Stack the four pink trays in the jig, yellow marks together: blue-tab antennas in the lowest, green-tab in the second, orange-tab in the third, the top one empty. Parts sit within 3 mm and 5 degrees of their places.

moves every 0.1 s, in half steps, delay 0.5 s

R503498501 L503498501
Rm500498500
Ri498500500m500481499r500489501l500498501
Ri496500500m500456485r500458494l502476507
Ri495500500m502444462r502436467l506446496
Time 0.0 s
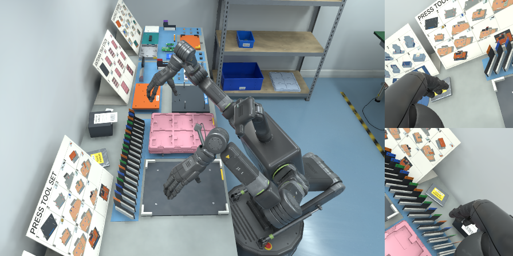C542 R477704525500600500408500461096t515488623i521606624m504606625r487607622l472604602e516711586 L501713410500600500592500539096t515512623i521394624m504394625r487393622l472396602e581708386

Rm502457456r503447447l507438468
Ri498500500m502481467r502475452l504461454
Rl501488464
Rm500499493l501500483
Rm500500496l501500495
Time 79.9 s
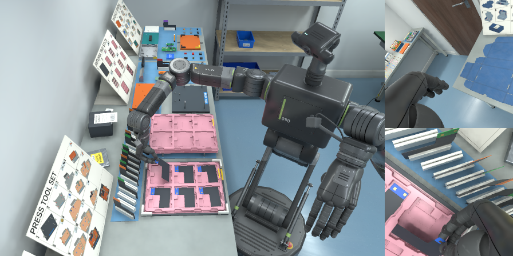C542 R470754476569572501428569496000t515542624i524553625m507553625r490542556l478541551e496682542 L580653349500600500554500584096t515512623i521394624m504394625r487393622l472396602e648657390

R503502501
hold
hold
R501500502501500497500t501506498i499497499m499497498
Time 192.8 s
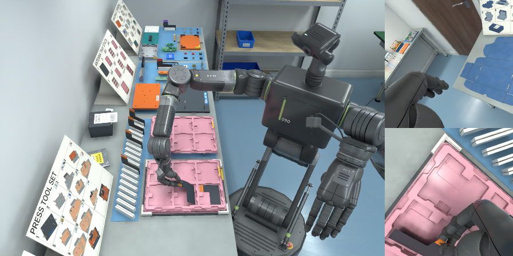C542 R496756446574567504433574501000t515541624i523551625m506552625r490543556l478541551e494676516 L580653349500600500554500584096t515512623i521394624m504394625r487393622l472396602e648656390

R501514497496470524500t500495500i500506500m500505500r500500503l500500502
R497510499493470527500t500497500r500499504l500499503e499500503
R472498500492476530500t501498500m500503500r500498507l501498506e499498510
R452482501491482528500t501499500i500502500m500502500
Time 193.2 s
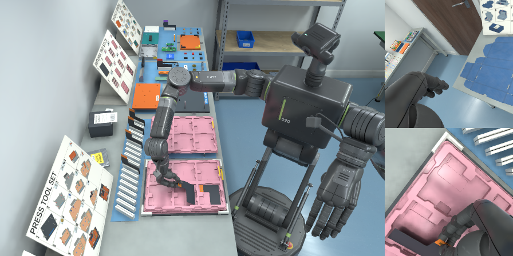C542 R496757446576565505435576500000t514538624i523553626m506554625r490543556l478541551e494677515 L579653349500600500554500584096t515512623i521394624m504394625r487393622l472396602e648656390

R462470499492486521500r500500504l500500503
R485462502492488514500r500500502l500500502
R483448510489482513500r500500502l500500502
R469440523487474517500
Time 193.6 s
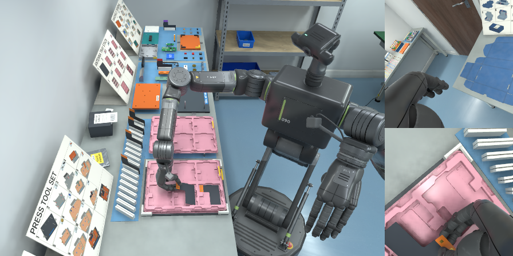C542 R494761446561577518425563482010t514534624i523559626m506559625r490542559l478541553e495677514 L580653349500600500554500584096t515512623i521394624m504394625r487393622l472396602e648656390

R445448540484470519500
R425464557482466520500r500499501l500500501
R410476568482466520500e511516592
R407480570482466520500e514516582
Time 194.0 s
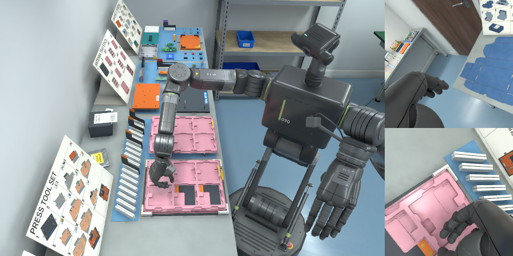C542 R486755446547586519419550470011t515534624i523560626m506560625r490541564l478540558e494674519 L579653349500600500554500584096t515512623i521394624m504394625r487393622l472396602e648656390

R404480574481466523500e517520579
R406482573481466523500
R409484571482468520500
R415492568484470519500
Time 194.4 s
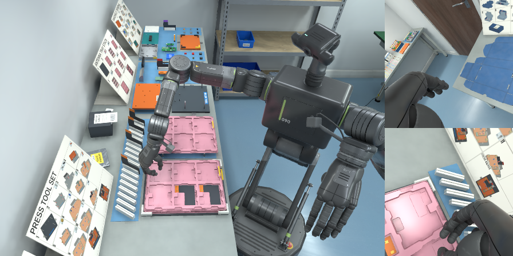C542 R471746456529594516423533446011t515534624i523560626m506560625r490540566l478539559e495674534 L580653349500600500554500584096t515512623i521394624m504394625r487393622l472396602e648656390

R434512553487476517500
R456532536491484512500
R478544518497492507500
R496546505
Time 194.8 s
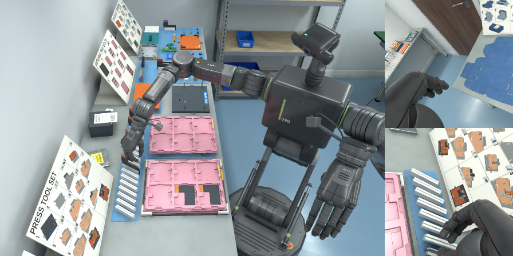C542 R450742471511599508436513424011t515534624i523560626m506560625r490540566l478539560e498678551 L580653349500600500554500584096t515512623i521394624m504394625r487393622l472396602e648656390

R503534501
R504518500
R503506501
hold
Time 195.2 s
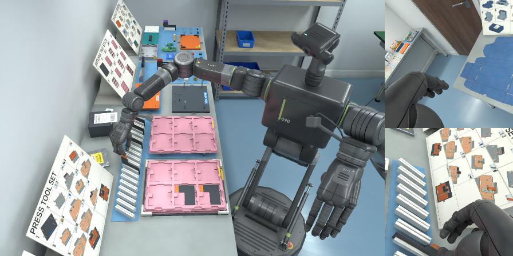C542 R436747481501600500447500415012t515534624i523560626m506560625r490540566l478539560e500682556 L579653349500600500554500584096t515512623i521394624m504394625r487393622l472396602e648656390

hold
hold
hold
R504496500
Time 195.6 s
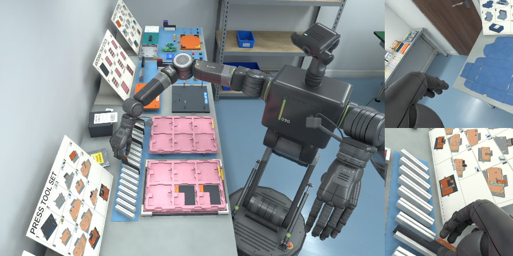C542 R436754481500600500448500415012t515534624i523560626m506560625r490540566l478539560e499683555 L580653349500600500554500584096t515512623i521394624m504394625r487393622l472396602e648656390

hold
R504496500
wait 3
Rt500503501i500494500m500495500
hold
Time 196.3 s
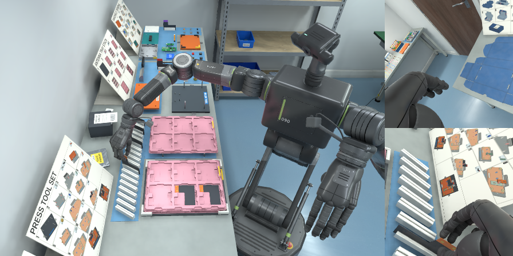C542 R436754480500600500448500415012t515534624i523560626m506560625r490540566l478539560e499683554 L580653349500600500554500584096t515512623i521394624m504394625r487393622l472396602e648656390

Rt500504500i500494500m500495500
R503496501t500506500i500494500m500495500
Rt500506500m500495500
hold
Rt500503498i499496498m500499499
Rt501508496i499494497m499497497r500501498l501500498
Rt501513495i498493497m499495497r500500497
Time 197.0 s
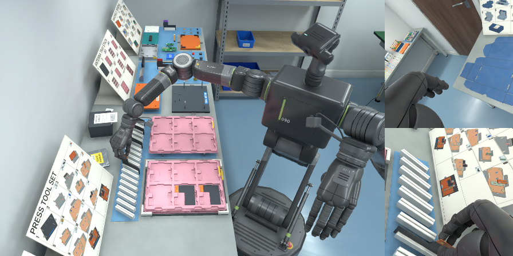C542 R436754480500600500448500415004t515536625i524555626m506556625r490540566l478539560e499683555 L579653349500600500554500584096t515512623i521394624m504394625r487393622l472396602e648656390

Rt501513495l501500497
R503492501r500500497
R503482501r500500497l500500498
R508466498i498492497r500500497l500500498
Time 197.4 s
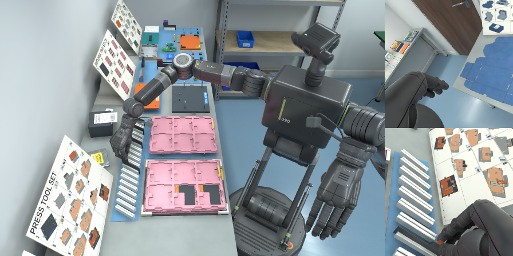C542 R436754480500600500448500415000t515539625i524552626m507553626r490540566l478539560e499683555 L580653349500600500554500584096t515512623i521394624m504394625r487393622l472396602e648656390

R516448492r500500497l500500498
R529442483501502497500
R545452471503508493500i498493498r500501497l500501498
R554468458506516487500
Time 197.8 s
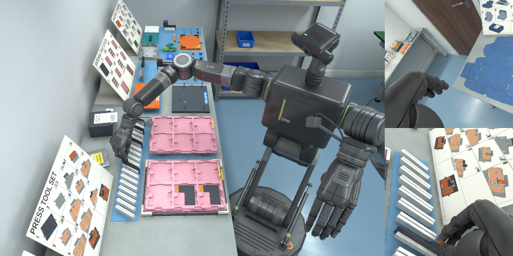C542 R436754480500600500448500415000t515540624i524552626m506552625r490540563l479539557e499683555 L579653349500600500554500584096t515512623i521394624m504394625r487393622l472396602e648656390

R551488453511526479500e486480464 Le498498501
R546500449517536474500r499501498l500501498e479474442
R543506451519542470500e479476431
R539510453518544468500e482478422
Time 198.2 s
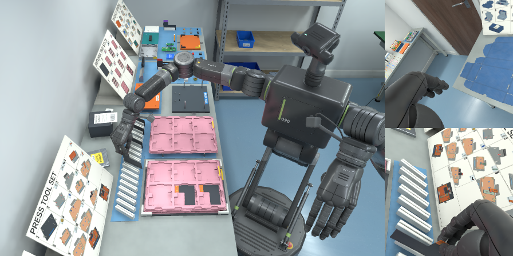C542 R439745479501600500447501415000t515540624i524551626m506552625r490540559l479540554e500682557 L580653349500600500554500584096t515512623i521394624m504394625r487393622l472396602e648656390

R539508453518544468500r500502499e486478422
R540506455518542468500e489482420
R540508455518544468500
R539510456518542468500
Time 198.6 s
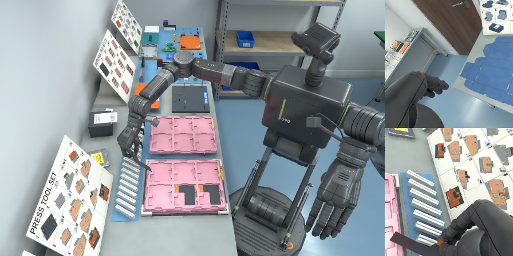C542 R450741469515599507434515427000t515540624i523550626m506552625r490541557l478541553e498678550 L580653349500600500554500584096t515512623i521394624m504394625r487393622l472396602e648656390

R539510456518542468500
R536514460516538472500
R535518465513530478500
R528520474508520486500
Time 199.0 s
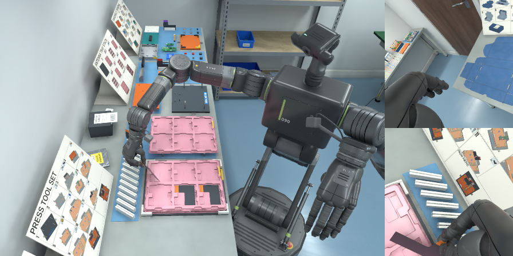C542 R459744459541590511421542455000t515540624i523550626m506552625r490543556l478541551e495674534 L579653349500600500554500584096t515512623i521394624m504394625r487393622l472396602e648656390

R518516483503510493500
R512510493
hold
R503498501500500500500
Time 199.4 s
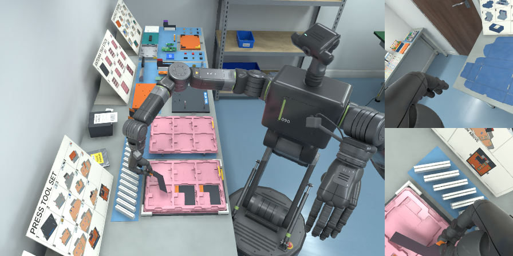C542 R467746449564577505424564486000t515540624i523550626m506552625r490543556l478541551e494675518 L579653349500600500554500584096t515512623i521394624m504394625r487393622l472396602e648656390

hold
hold
R502504499504506502500
R501508497509512504500
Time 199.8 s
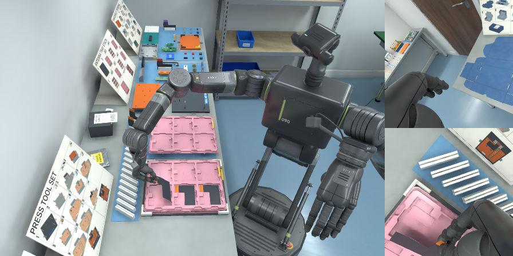C542 R472750445569572502428569496000t515540624i523550626m506552625r490543556l478541551e495677512 L579653349500600500554500584096t515512623i521394624m504394625r487393622l472396602e648656390

R501512497509510504500
R502514499
R503512501
R503506501
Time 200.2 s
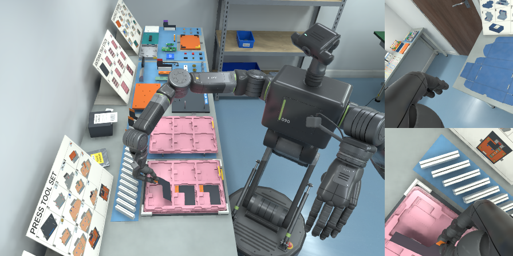C542 R472750445569572502428569496000t515540624i523550626m506552625r490543556l478541551e495677512 L580653349500600500554500584096t515512623i521394624m504394625r487393622l472396602e648656390

Re502496496
R503498501
hold
hold
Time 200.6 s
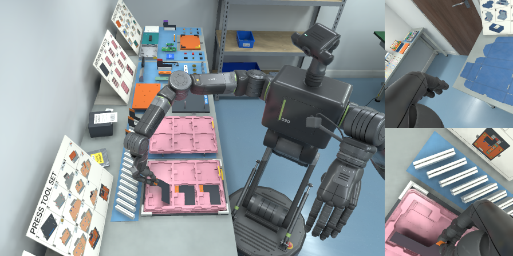C542 R471754444568573501427568504000t515540624i523550626m506552625r490543556l478541551e495678509 L580653349500600500554500584096t515512623i521394624m504394625r487393622l472396602e648656390

R500498500499500498500t501506498i500497499m500497499
R498500501499500494500t500499500i500501500m500499500
R498502501500500493500m500501500
R500504500500498496500t500499500i500503501m500502500
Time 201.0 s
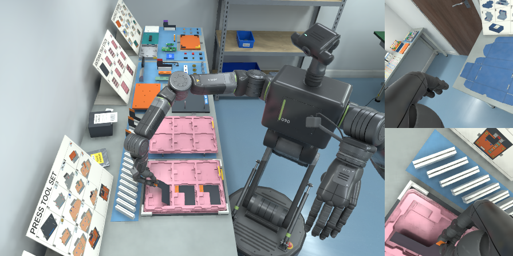C542 R471755444568573501427568504000t515540624i523550626m506552625r490543556l478541551e495678509 L579653349500600500554500584096t515512623i521394624m504394625r487393622l472396602e648656390

R502508499499486505500t500499500i500504501m500503500
R500514500499474517500t500498500i501508502m500503500
R498518501497468525500t500494500i499509500m500506500r500498504l500499501
R494514501493470527500i501512500l501498505
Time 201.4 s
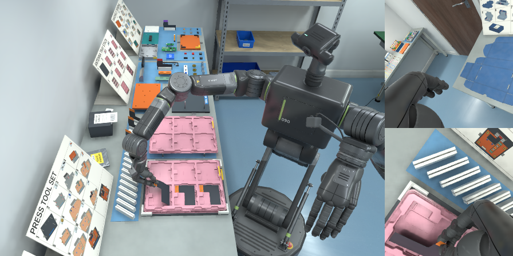C542 R471755444570571501429570504000t515538624i523550626m506552625r490543556l478541551e496679508 L580653349500600500554500584096t515512623i521394624m504394625r487393622l472396602e648656390

R472500500492476530500t501497500i501508500r500498507
R451484499491482528500t501501500i501503499r500499505
R462470499493486520500r500500504l500500502
R484460505493488511500t500501500i500498499r500500502l500500502
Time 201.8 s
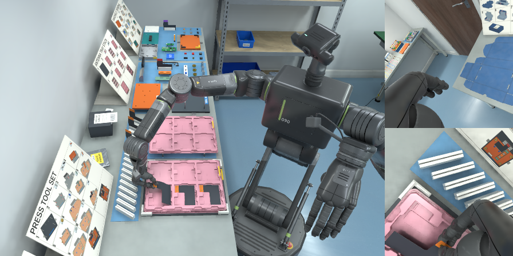C542 R470758444564576509424565494003t514536625i523552626m506556625r490543556l478541551e496680507 L579653349500600500554500584096t515512623i521394624m504394625r487393622l472396602e648656390

R490448522492484510500r500500502
R483442545489478513500r500500502l500500502
R476454577488474514500
R469470605488472514500r500500501l500500502
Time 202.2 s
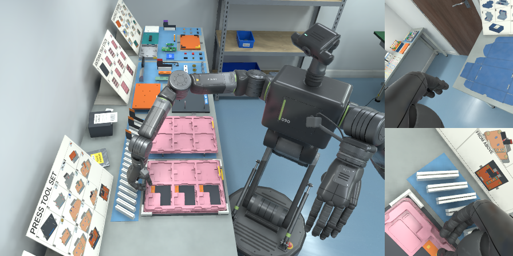C542 R462758444546588514415548477013t515533624i524561626m506560625r490540563l479539556e495678510 L580653349500600500554500584096t515512623i521394624m504394625r487393622l472396602e648656390

R466480618488470514500
R464484622489470516500
R464484622489470516500
R465484621488470514500
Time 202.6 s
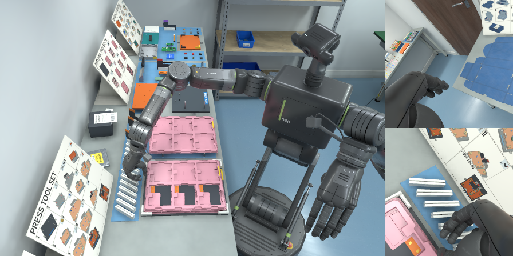C542 R458748451535593514416538462012t515533624i524560625m506560625r490541565l478539558e494674521 L580653349500600500554500584096t515512623i521394624m504394625r487393622l472396602e648656390

R465486624488470514500
R463486625488470514500
R465486624488472514500
R467492616490472515500e538530547
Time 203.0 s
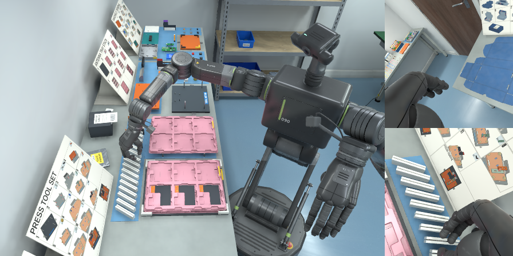C542 R449744477521597511423524441012t515533624i524560625m506560625r490540566l478539560e498678549 L579653349500600500554500584096t515512623i521394624m504394625r487393622l472396602e648656390

R472510594493478511500e526530528
R482530564493484509500e514516515
R493546535e506504506
R498552513501496502500e497504495
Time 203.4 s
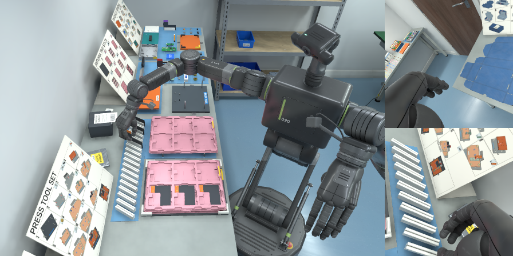C542 R440742503509599505436509424012t515533624i524560625m506560625r490540566l478539560e507686570 L580653349500600500554500584096t515512623i521394624m504394625r487393622l472396602e648656390

R500538500e496500493
R502518499
R504508500
hold
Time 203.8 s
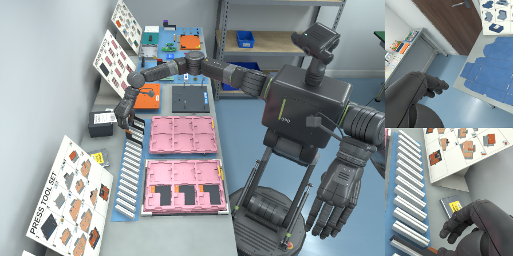C542 R434746521500600500447500415012t515533624i524560625m506560625r490540566l478539560e513691577 L580653349500600500554500584096t515512623i521394624m504394625r487393622l472396602e648656390

hold
R502496499
Rt500503500i500497500m500497500
Rt500505500i500495500m500495500
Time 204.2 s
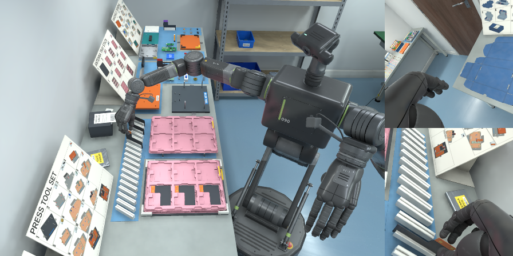C542 R434754522500600500448500414012t515533624i524560625m506560625r490540566l478539560e513691576 L580653349500600500554500584096t515512623i521394624m504394625r487393622l472396602e648656390

Rt500505500i500495500
R503496501t500505500i500494500m500495500
Rt500505500i500494500m500495500
Rt500505500
Rt500504499i499498499m500498499l501500499
Rt501509496i499496497m500497497r500500498l501500498
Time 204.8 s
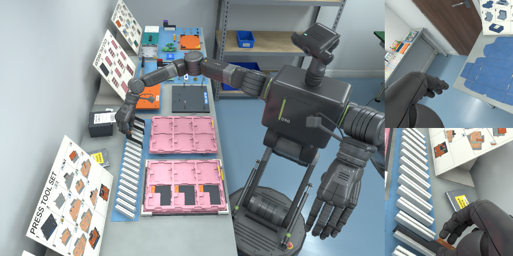C542 R434754522500600500448500414007t515535625i524558626m506558625r490540566l478539560e513691576 L580653349500600500554500584096t515512623i521394624m504394625r487393622l472396602e648656390

Rt501513494i498495497m500495496r500500497l501500497
hold
R503494501i498493498r500500497l501500497
R503486501m499494498r500500497
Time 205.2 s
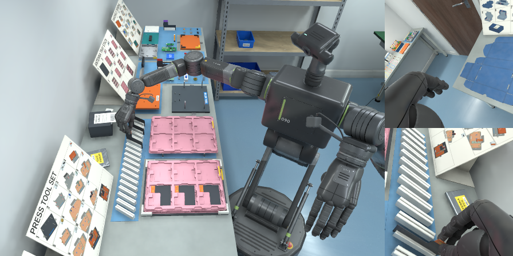C542 R434754522500600500448500414000t515539625i524552626m506553626r490540566l478539560e513691576 L580653349500600500554500584096t515512623i521394624m504394625r487393622l472396602e648656390

R506474499l500500498
R515454491r500500497l500500498
R529440483500502500500
R558446468503508493500t502513496i499494498m500495498r500501497l500501498
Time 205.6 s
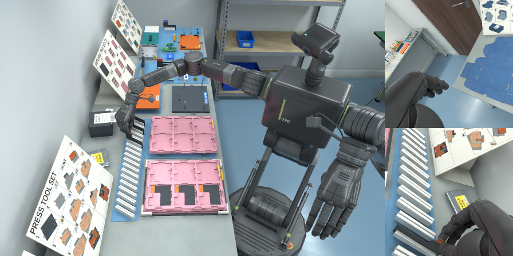C542 R434754522500600500448500414000t515541624i523553625m506553625r490540563l479539557e513691576 L580653349500600500554500584096t515512623i521394624m504394625r487393622l472396602e648656390

R583466455506514487500
R600486445513524478500e512500512
R611500440518534471500m500495497r499501498l500501498e501498502
R613508439518540468500
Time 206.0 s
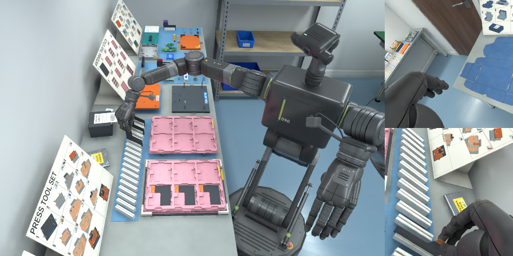C542 R435749521500600500448500414000t515540624i523552625m506552625r490540560l479539555e514691578 L579653349500600500554500584096t515512623i521394624m504394625r487393622l472396602e648656390

R615512438519542465500
R611510440519540465500i498494497r500502499l500501499
R614510441518540464500
R615510443518542464500
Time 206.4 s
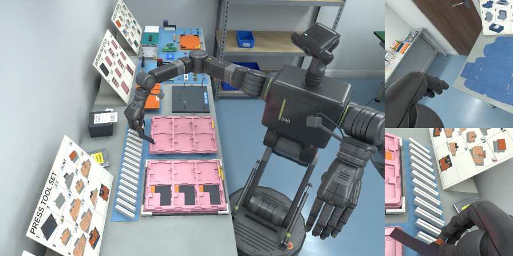C542 R452741512509599505440510421000t515541624i524552626m506552625r490541558l479540553e518692582 L580653349500600500554500584096t515512623i521394624m504394625r487393622l472396602e648656390

R613512444519542465500
R613512444519540465500
R612512445519538465500
R601516451518534471500
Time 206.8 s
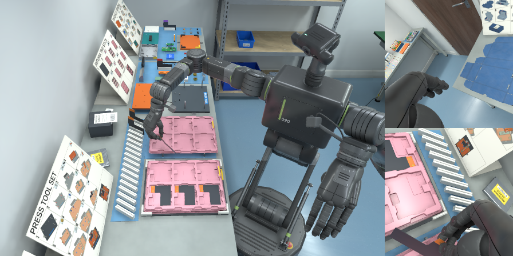C542 R477744500535593512425536444000t515541624i524552626m507552625r490542556l478541551e514688578 L580653349500600500554500584096t515512623i521394624m504394625r487393622l472396602e648656390

R584522461513528478500
R557522475508518486500e482494466
R530516487502508492500e490494480
R513508495e496494493
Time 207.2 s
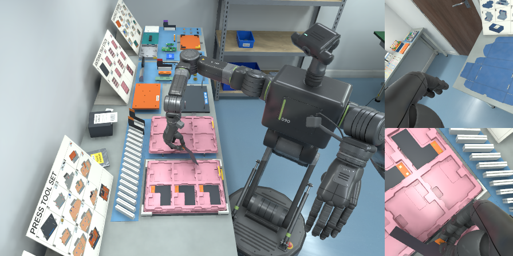C542 R502746487561579509425561474000t515541624i524552625m507553625r490543556l478542550e506684567 L580653349500600500554500584096t515512623i521394624m504394625r487393622l472396602e648656390

hold
hold
hold
hold
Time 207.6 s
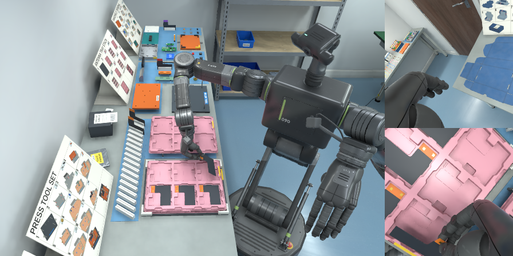C542 R520751478574567503433574496000t515541624i524552625m507553625r490543556l478542550e500683556 L580653349500600500554500584096t515512623i521394624m504394625r487393622l472396602e648656390

hold
R500498500
hold
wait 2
R504502500504498502500
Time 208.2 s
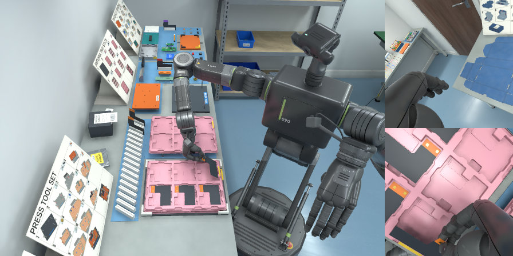C542 R522752478575566502435575496000t515541624i524552625m507553625r490543556l478542550e500682555 L580653349500600500554500584096t515512623i521394624m504394625r487393622l472396602e648656390

R504506500506496506500
R503510501505496504500
R503514501
R503512501
R503508501
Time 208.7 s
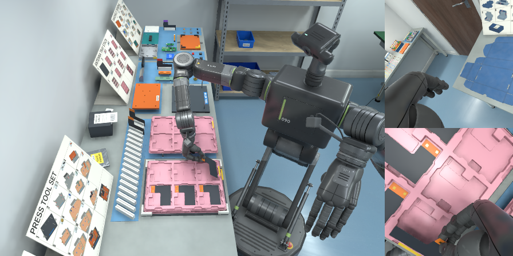C542 R521752478575566502435575496000t515541624i524552625m507553625r490543556l478542550e500682555 L580653349500600500554500584096t515512623i521394624m504394625r487393622l472396602e648656390

hold
R503500501
hold
hold
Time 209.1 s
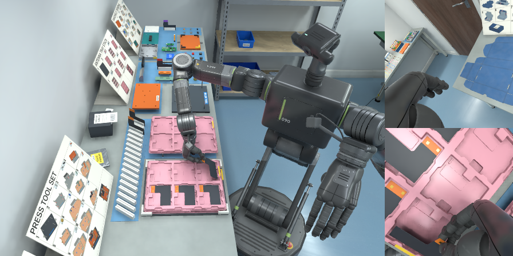C542 R522755478574567506433574497000t515541624i524552625m507553625r490543556l478542550e499682552 L580653349500600500554500584096t515512623i521394624m504394625r487393622l472396602e648656390

R501498502501500497500t501509497i499496499
R498500501500500496500t500503499i500499499m500498499
R497502499499500494500t500499500i500501500m500501500
R500504500500498496500t500499500m500502500
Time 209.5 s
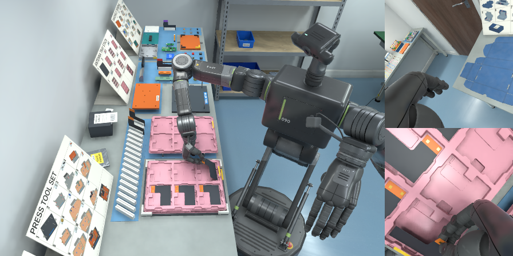C542 R522756478574567506433574497000t515541624i524552625m507553625r490543556l478542550e498682552 L580653349500600500554500584096t515512623i521394624m504394625r487393622l472396602e648656390

R500510500500486504500t500498500i500502500m500502500
R497516499499474517500t500498500i500502500m500502500
R499516498497468525500t500494500i500506500m500506500r500499501l500499501
R495510499494470529500r500499502l501497503
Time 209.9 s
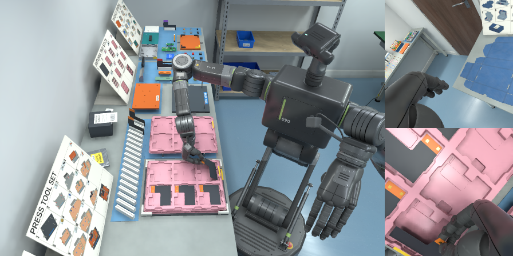C542 R521756478575565506435576497000t515541624i524553625m507553625r490543556l478542550e498682552 L580653349500600500554500584096t515512623i521394624m504394625r487393622l472396602e648656390

R472498500492476530500r500498506l500499504
R452482501491482528500r500499504l501498504
R462470499491488520500m499500500r500498507l501499505
R482462501493492511500r500499505l500500503
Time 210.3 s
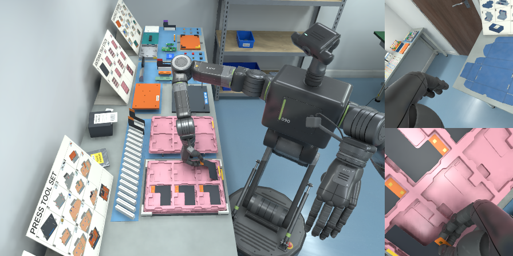C542 R520759478570570515431571488002t515538624i524555625m507555625r490543556l478542550e498682550 L579653349500600500554500584096t515512623i521394624m504394625r487393622l472396602e648656390

R484450512493488509500l500500503
R470442525492484510500r500500502
R447454548489482513500
R430470565488480514500l501500501
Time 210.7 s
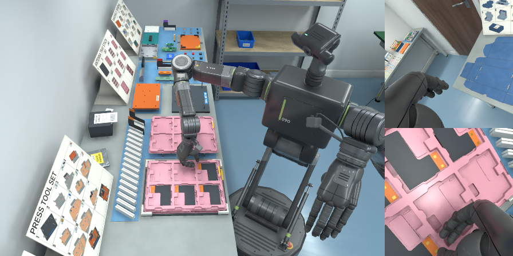C542 R512759478551584521421555472012t515534624i524560626m507560625r490541561l478540555e498682550 L580653349500600500554500584096t515512623i521394624m504394625r487393622l472396602e648656390

R418480577489480513500e560532588
R412486583489480513500e561538578
R412488583488480514500
R412488583488478514500
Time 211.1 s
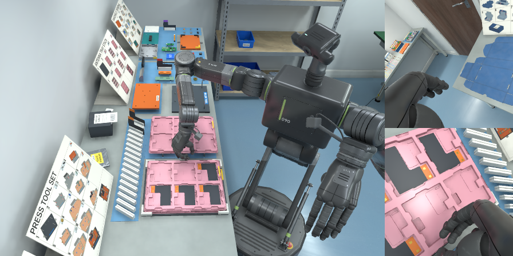C542 R506749481542588520421547461012t515533624i524560626m506560625r490540565l478539558e501682559 L580653349500600500554500584096t515512623i521394624m504394625r487393622l472396602e648656390

R411488586489478513500
R410488584489480513500e536520530
R410488584489480516500e528522520
R410488584489478516500e519518512
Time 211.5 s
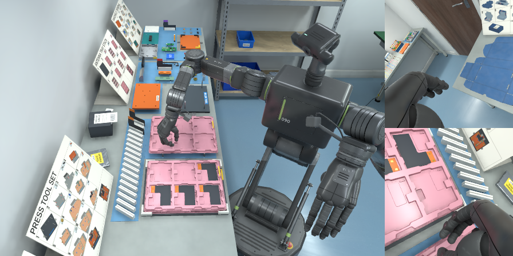C542 R487745498531594517424535446012t515533624i524560626m506560625r490540566l479539559e513689577 L579653349500600500554500584096t515512623i521394624m504394625r487393622l472396602e648656390

R410488584488478514500e505514501
R409488585488478514500e493510492
R413492580489480516500e485506486
R419498574490482515500e475502478
